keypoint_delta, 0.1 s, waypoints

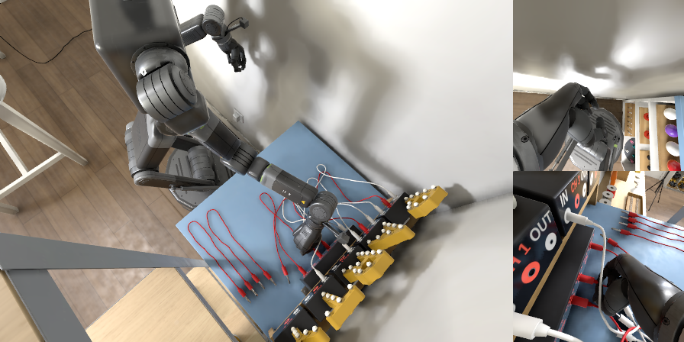R 226 931 62, 41 90 -17, -78 24 -58, 0, tips 17 41 106, 19 52 108, 6 45 63, -10 43 56, -22 42 51. L -38 831 744, 22 77 -60, -32 -53 -79, 8, tips 18 -31 106, 18 -63 108, 7 -44 74, -10 -41 66, -21 -39 60. Base. Camera 940, 3 94 35, 100 -3 0

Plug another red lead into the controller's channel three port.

R501500501507497503491502491t501487501i498514499m500499507r500498507l501498507 L500499499499500499501504506t501500500i500499500m500501500r500500499l500500500 B500500500
